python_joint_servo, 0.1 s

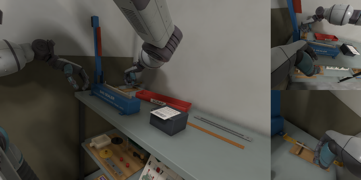R joints 75 -11 -83 41 93 -50 -49, 702 363 37, 0 4 -100, 2 100 4, 0, tips 24 47 133, 28 67 135, 9 55 83. L joints -32 15 30 140 66 -66 18, 293 273 107, 6 -71 -70, -98 -19 11, 30, tips 21 -33 153, 30 -83 155, 6 -83 155. Torso joints 554. Base. Camera -27 -439 334, 68 68 -29, 72 -68 10
right.servo_j([1.307, -0.191, -1.441, 0.720, 1.630, -0.870, -0.853])
right.gripper.move(0.000)
right.move_thumb(0.024, 0.047, 0.133)
right.move_index(0.028, 0.067, 0.135)
right.move_middle(0.009, 0.055, 0.083)
left.servo_j([-0.559, 0.254, 0.527, 2.444, 1.155, -1.145, 0.318])
left.gripper.move(0.030)
left.move_thumb(0.021, -0.033, 0.153)
left.move_index(0.030, -0.083, 0.155)
left.move_middle(0.006, -0.083, 0.155)
torso.move(0.554)
base.move(0.000, 0.000, 0.000)

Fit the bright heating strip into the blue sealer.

right.servo_j([1.311, -0.187, -1.441, 0.730, 1.628, -0.873, -0.844])
right.move_thumb(0.024, 0.050, 0.132)
right.move_index(0.027, 0.065, 0.134)
left.gripper.move(0.031)
left.move_thumb(0.022, -0.033, 0.153)
